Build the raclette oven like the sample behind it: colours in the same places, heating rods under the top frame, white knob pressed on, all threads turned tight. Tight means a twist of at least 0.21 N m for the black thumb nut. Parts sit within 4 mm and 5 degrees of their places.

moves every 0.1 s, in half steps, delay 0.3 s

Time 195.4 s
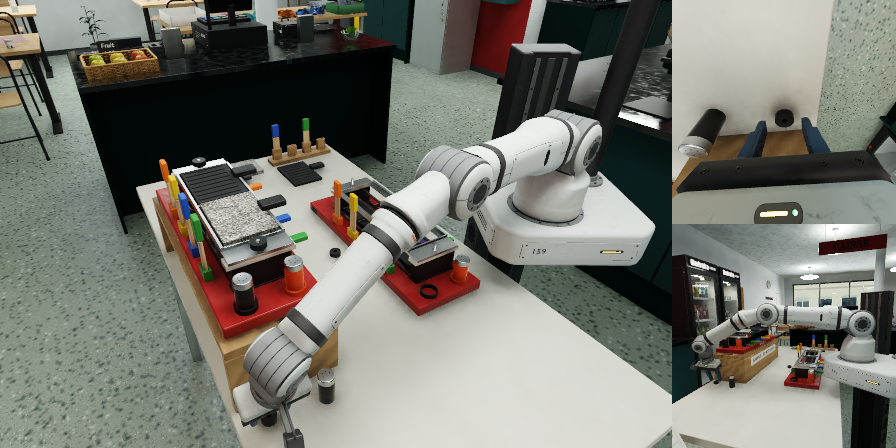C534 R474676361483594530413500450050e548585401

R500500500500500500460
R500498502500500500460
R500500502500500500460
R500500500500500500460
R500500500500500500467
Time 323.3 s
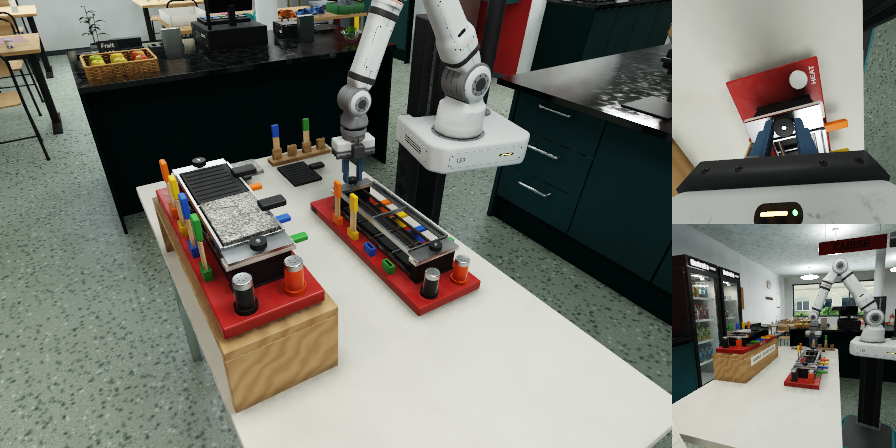C534 R515652530500600500599500515029e551511553

R498500498500616500500
R498500498500616500500
R498500500500616500500
R496498500500616500500
R496498500500616500500
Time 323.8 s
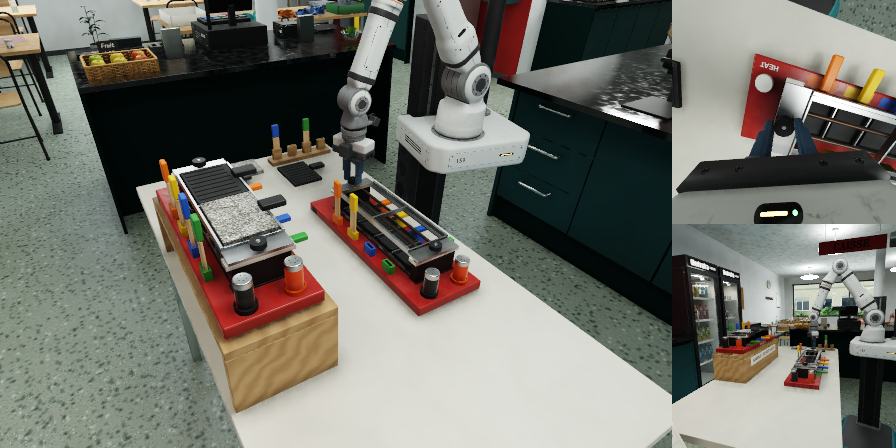C534 R515652530500600500564500424029e551511553

R496498500500616502500
R496498500500616502500
R496498500500616502500
R496498500500616500500
R496498502500616500500
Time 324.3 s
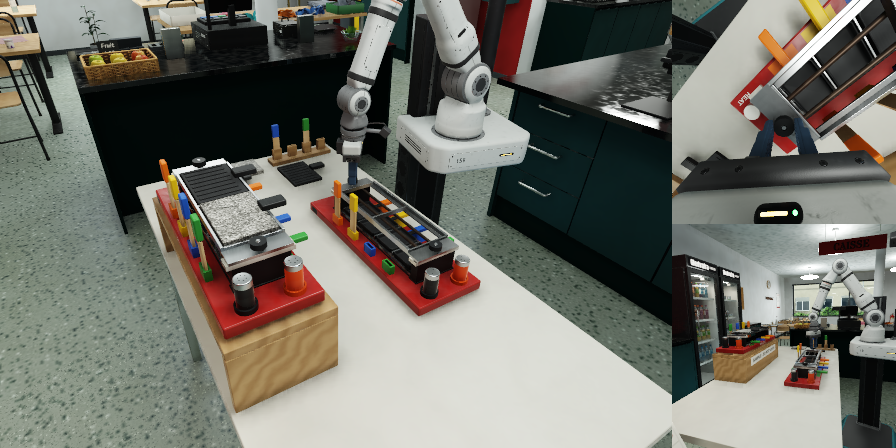C534 R515652530500600500468500405029e551511553

R498498502500616500500
R498498502502616500500
R498498502502616500500
R498498502500616500500
R498498502500616500500
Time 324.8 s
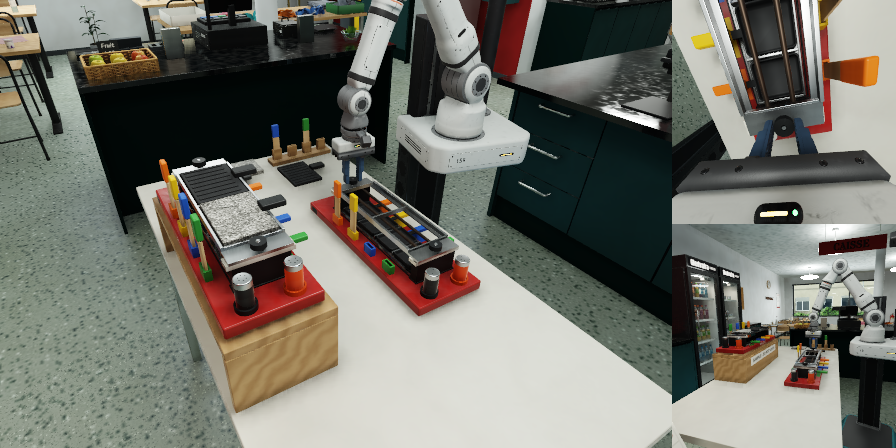C534 R515652530500600499403500478029e551511553

R498498502500608500500
R498498502500570500500
hold
hold
R500498502500500500500
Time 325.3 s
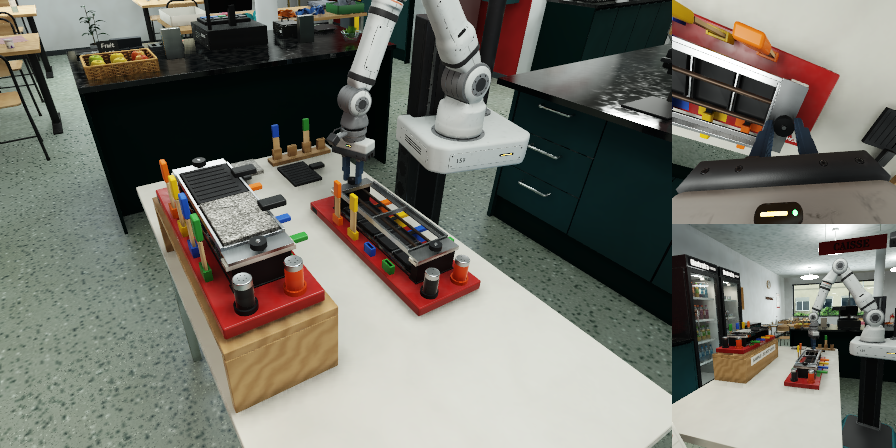C534 R515652530500600500427500568029e551511553

hold
hold
R500498502500454500510
R500498502500408500509
R500498502500384500500
R498498502500382500500
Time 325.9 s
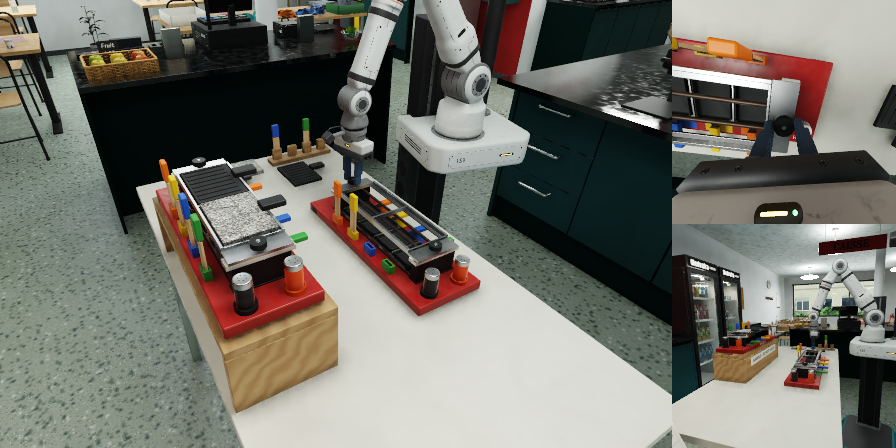C534 R515652530500600500424500565029e551511553

R500500500500384500500
R500500500500384500500
R500500500500384500500
R500498500500384500500
R500500500500384500500
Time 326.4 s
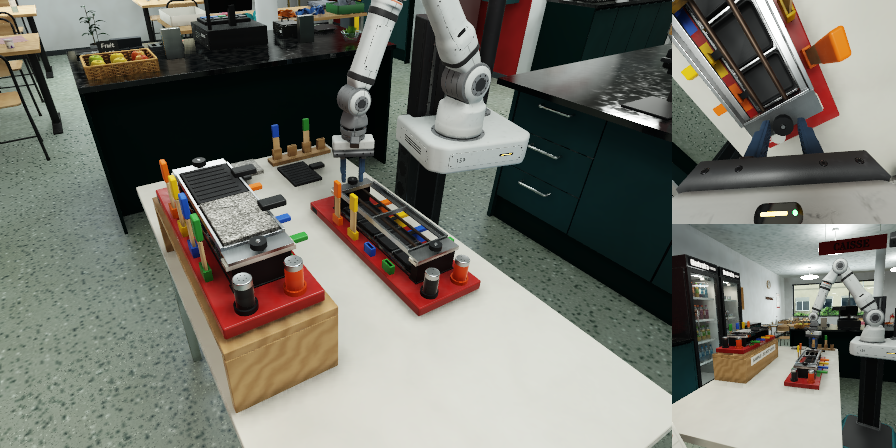C534 R514652530500600500405500469038e551511553

R500500500500384500500
R500500500500384500500
R500500500500384500500
R500500500500384502500
R500500500500384502500
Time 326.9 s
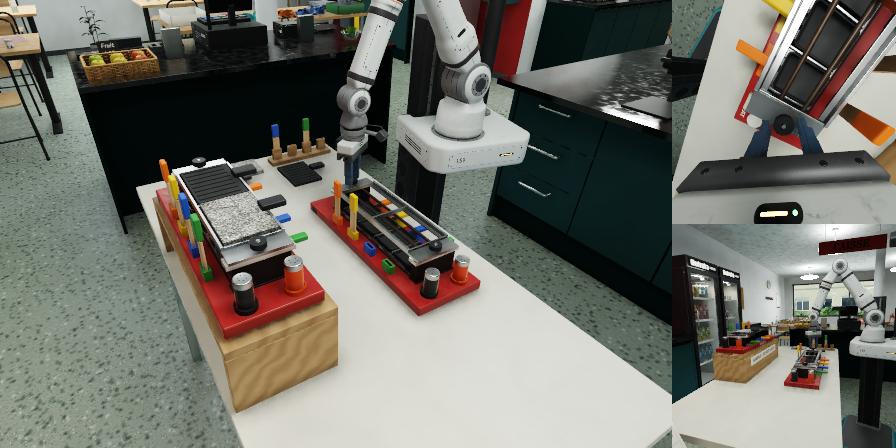C534 R514652530500600500477500403038e551511553

R500498500500386500500
R500500500500386500500
R500500500500384500500
R500500500500384500500
R500498500500384500500
